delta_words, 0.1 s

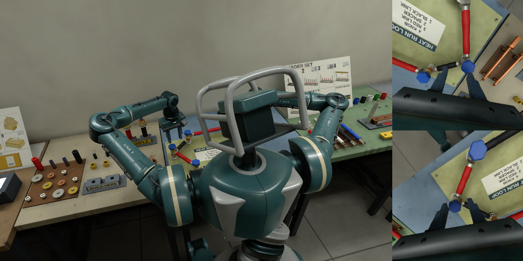R 216 703 837, 0 100 1, -100 0 8, 45. L -139 701 842, 0 100 0, -88 0 -48, 45. Base. Camera 822, -3 62 79, 100 6 0

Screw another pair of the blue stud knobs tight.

R right 10 down 6 away 12 ccw 28 L left 7 down 1 near 11 ccw 28 B500500500
